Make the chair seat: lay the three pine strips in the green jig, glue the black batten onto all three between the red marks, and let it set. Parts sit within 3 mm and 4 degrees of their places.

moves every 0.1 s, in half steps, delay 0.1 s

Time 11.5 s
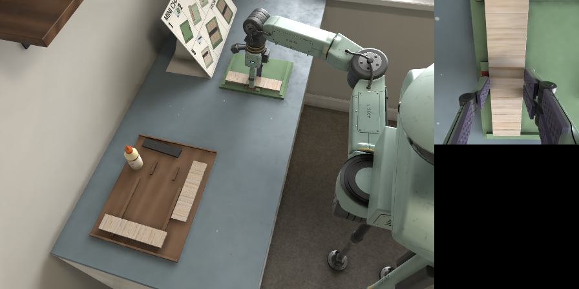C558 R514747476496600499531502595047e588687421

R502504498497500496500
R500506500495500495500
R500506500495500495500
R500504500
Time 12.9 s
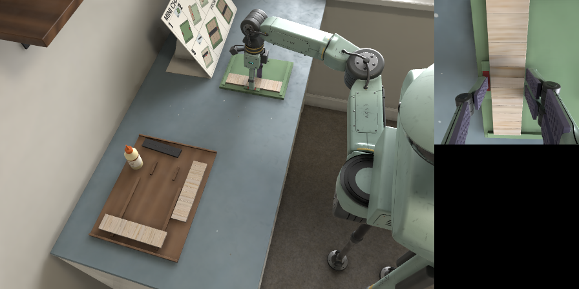C558 R514748475499600497531503595053e586688422

R487474482
R475472464500500500503
R459478440
R445486423
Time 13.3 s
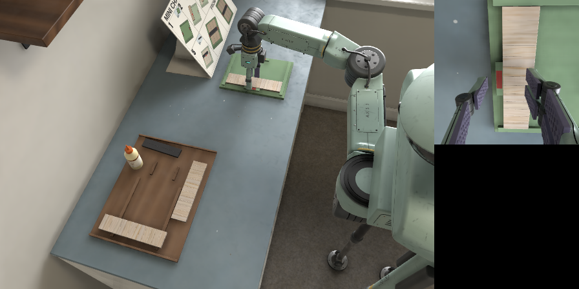C558 R509743468499600497531503595056e586684421

R437494410500500500500
R436496406
R436496404500500500500
R434496404
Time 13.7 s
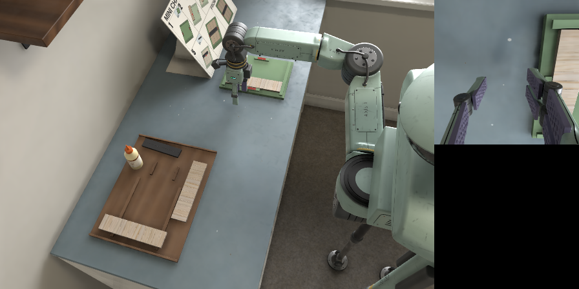C558 R498742452500600498531502595056e583682421

R431498403500500500500
R434498404
R434498404
R436498404
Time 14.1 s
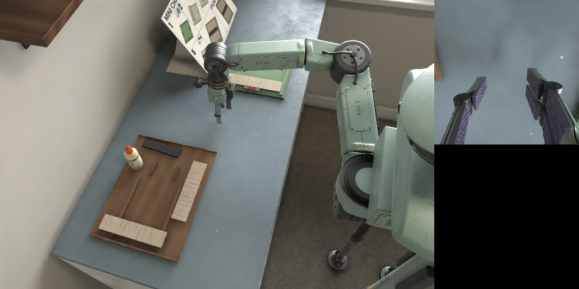C558 R483741432500600499531501595056e574679421

R433498402
R434498404
R434496406500500500500
R433498402
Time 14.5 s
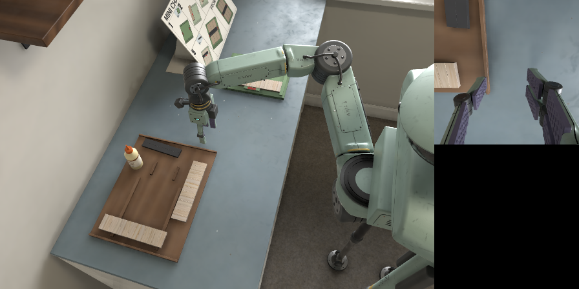C558 R467740409500600498531501595056e557676419

R436498404
R436498404
R433496402e414514477
R434496404e414528477
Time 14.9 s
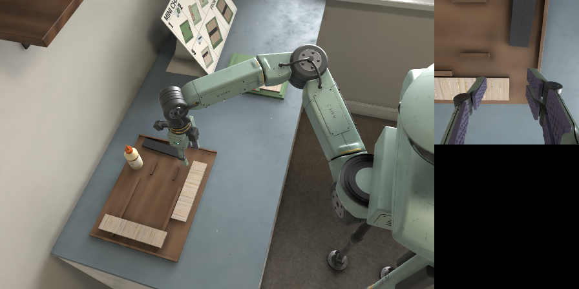C558 R455740392500600499531501595056e545675416

R434498406500500502500e415520469
R433498402502500502500e413506457
R436498404
R434498404
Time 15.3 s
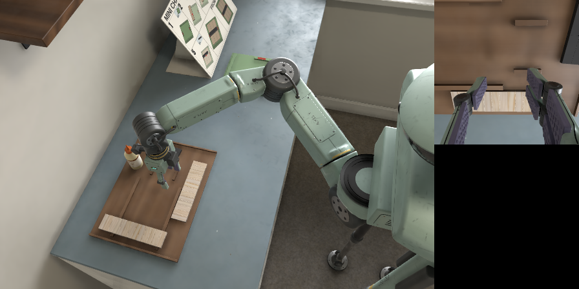C558 R441739372500600500531500595056e527678409

R434498404
R436498406
R436498406
R436500408
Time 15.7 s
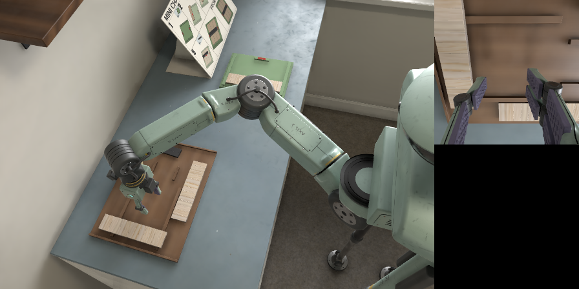C558 R428739352500600500531500595056e509679396

R444504419
R459510440
R473512466
R487512484
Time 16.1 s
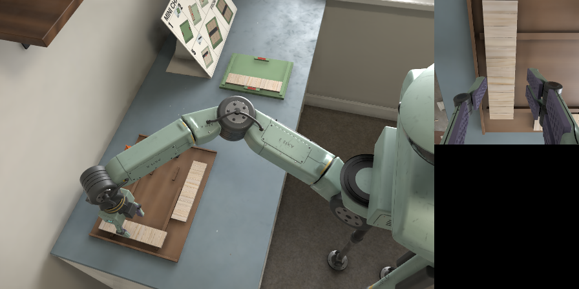C558 R417740337500600500531500595056e496681382

R495508495
hold
hold
R500500500502500500500
hold
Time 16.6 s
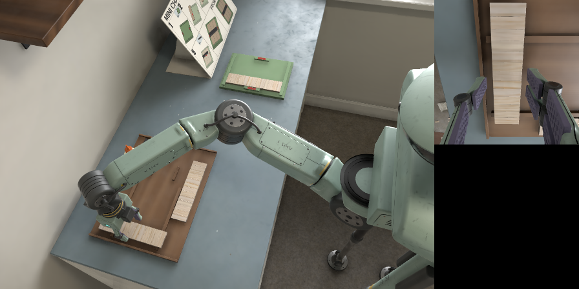C558 R416742336500600500531500595056e495682380

R500504500
R500512502
R500522502
R498528502
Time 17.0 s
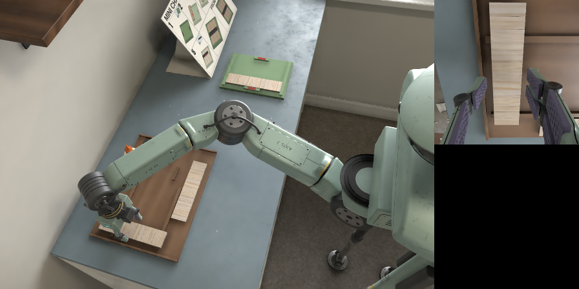C558 R416743336500600500531500595056e495683380

R498524500498502500500
R500518500
R500510500
hold
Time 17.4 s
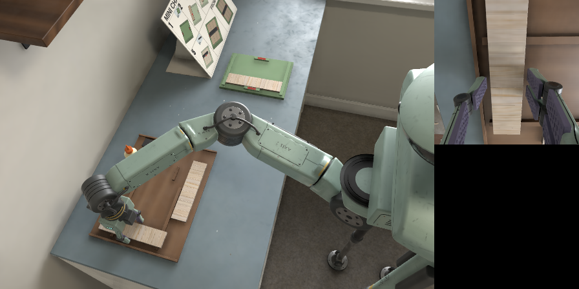C558 R416748336500600500532500595056e494685381

R500500500
R500500500500500500487
hold
R500500500
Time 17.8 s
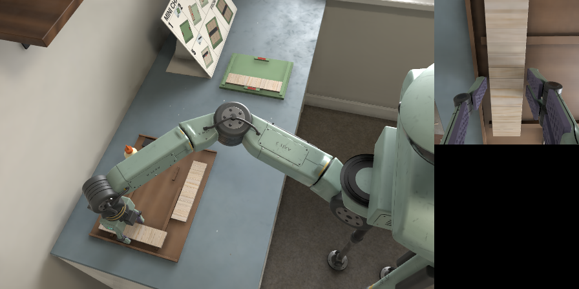C558 R416748336500600500532500595055e494685381

hold
hold
hold
R500500500500500500495
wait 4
R500492500
R500482502
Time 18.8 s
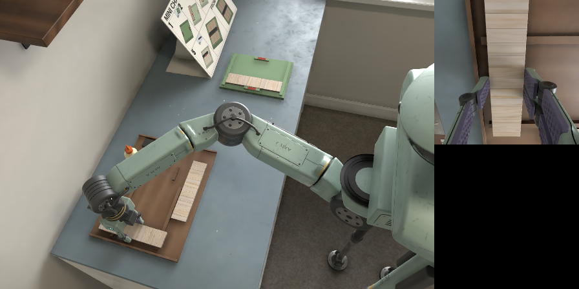C558 R416748336500600500532500595047e494685381

R505470507
R515466516
R533470535
R548478552
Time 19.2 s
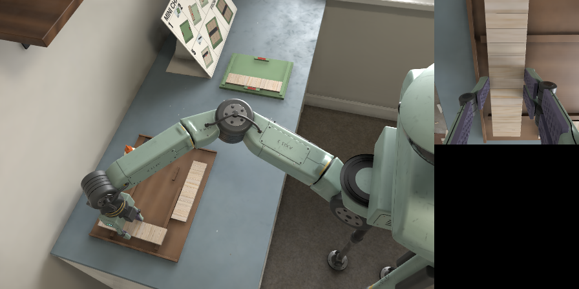C558 R417743337500600500532500595047e496682382

R562490570
R572496580
R577500588
R577500588
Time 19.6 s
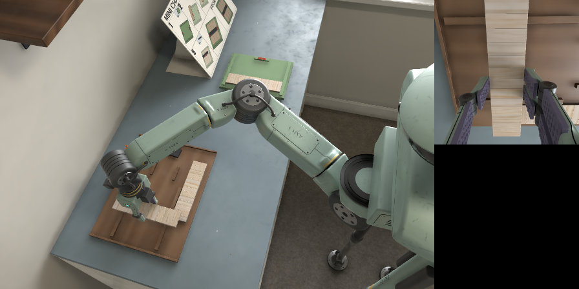C558 R429740351499600500532500595047e508679395

R575500588
R573502590
R571500589
R571500591
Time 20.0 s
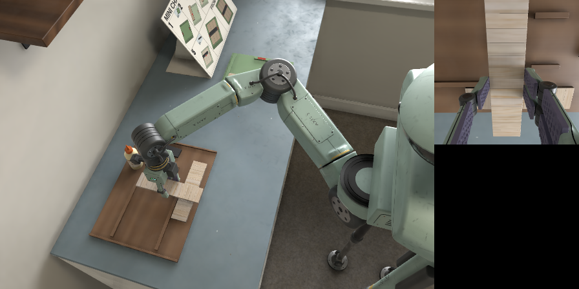C558 R445740369499600500532501595047e526677409

R570500591
R567502589
R568502593502498498500
R566502596
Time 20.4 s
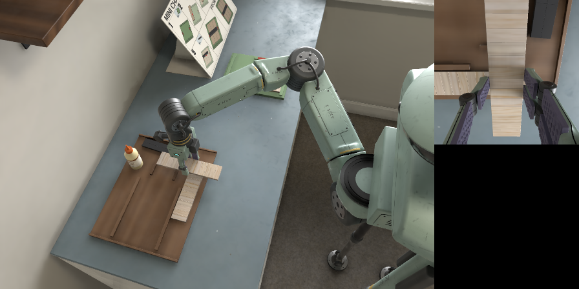C558 R461740390500600500531500595047e550677418

R564500592
R564500594
R564500596
R563500598e570516507
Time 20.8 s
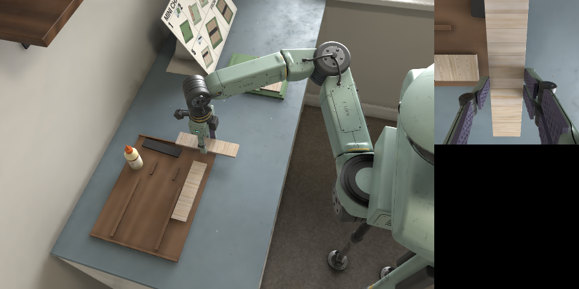C558 R473740407500600500531500595047e563678421

R561500599
R558502597
R559502599
R559502599
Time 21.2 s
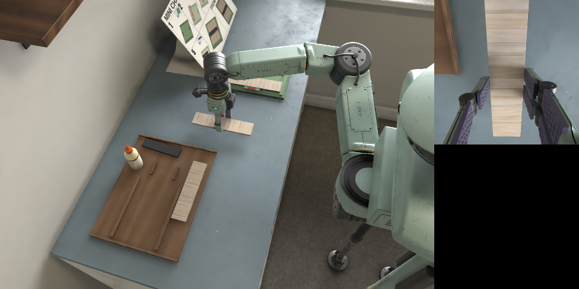C558 R488741429500600500531500595047e579682422

R557500599
R553500598
R553500600
R553502602
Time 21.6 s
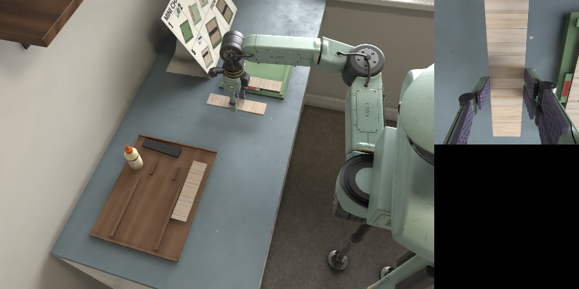C558 R498741447500600500531500595047e584684421

R549500603
R547500601
R545502602
R542504596500500502500
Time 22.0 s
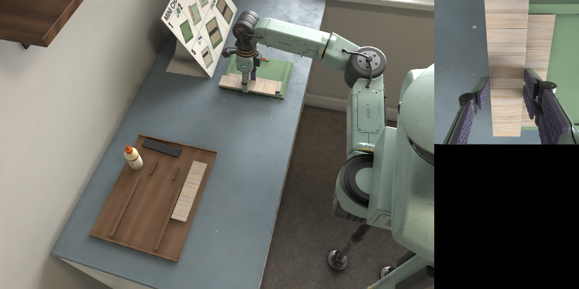C558 R511741471500600499531501595047e585687422

R533508581499500504500
R524512565497500505500
R511514539497500505500
R503512518499500504500
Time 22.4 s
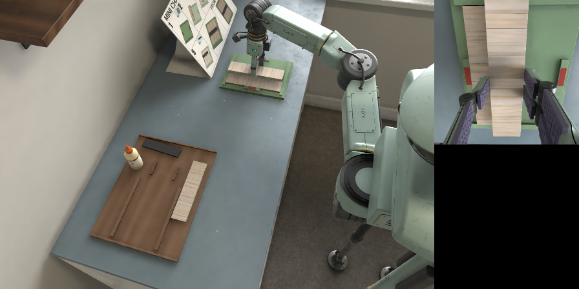C558 R517743487497600497531504595047e580690423

R499506504501500504500
hold
hold
R498512500
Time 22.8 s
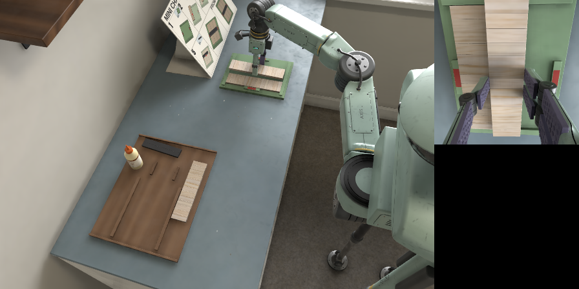C558 R518744488495600496531505595047e581691423

R498520500
R499518496
R502508491
R503502493498500498500
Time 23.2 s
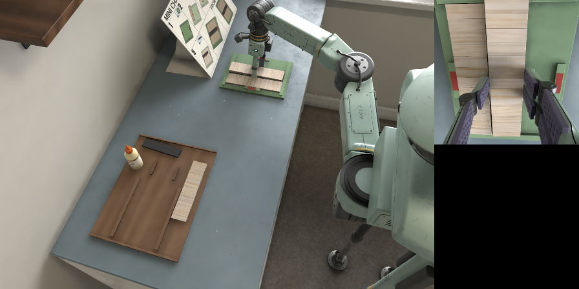C558 R517747488495600496530505595047e582692423

R502502498496500499500
R498504500493500497500
R498504500493500497500
hold
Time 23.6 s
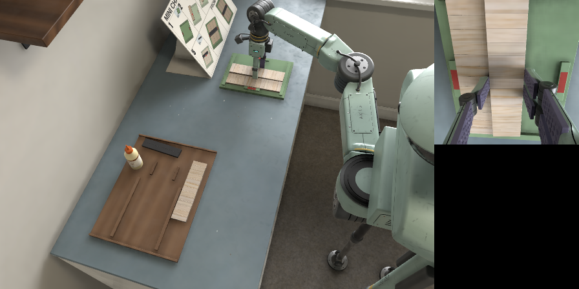C558 R518748487496600494531507595047e580693424

hold
R500500500
hold
R500500500500500500510
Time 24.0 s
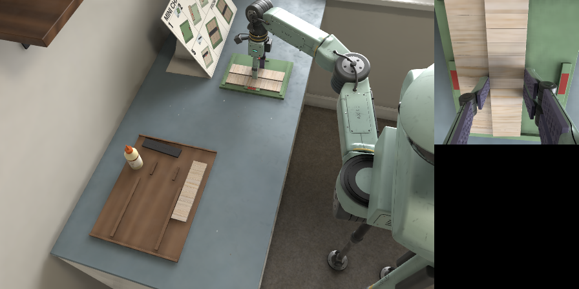C558 R518748487497600492530508595047e578693424

R500500500500500500506
hold
hold
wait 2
R500492498
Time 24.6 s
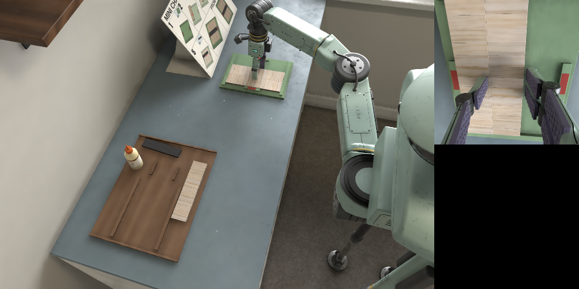C558 R518748487497600492530508595053e578693424

R497484494500498500500
R493476483500492500500
R484474466500486500503
R471478442500478500500
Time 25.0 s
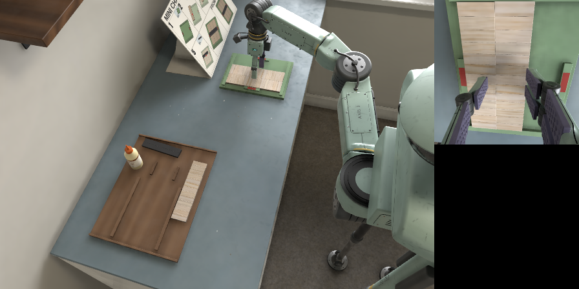C558 R516745485497600492527508596053e579692424

R461486422502470500500
R452494407502464502500
R451496401500460502500
R449498400500460500500
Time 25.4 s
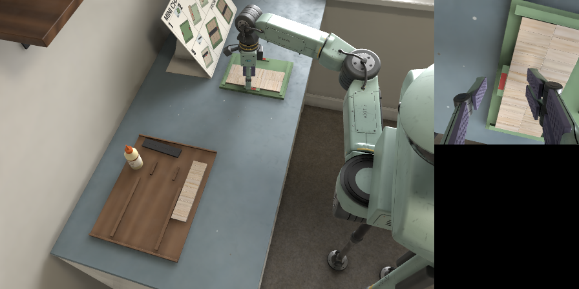C558 R508742468499600494505506600056e583689423

R449500400500460500500
R449500400500460502500
R449498398500458502500
R449498400500460502500
